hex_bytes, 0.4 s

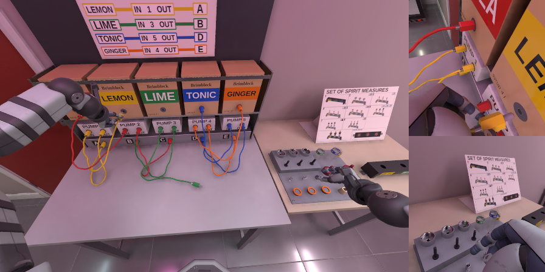R 406 458 271, -37 77 53, 82 0 57, 17, tips 13 18 104, 13 60 106, 5 36 62, -8 34 55. L -372 407 512, 39 60 70, 81 -58 4, 6, tips 14 -27 104, 14 -52 106, 6 -38 53, -9 -37 46. Base. Head 0 45. Camera 648, 0 71 71, 100 0 0

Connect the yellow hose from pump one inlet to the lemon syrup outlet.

800800800800800800CA48008008008008008008008008008008008008127FF8188297F47D1FFF800800800800800800800800800800800800800800800800800
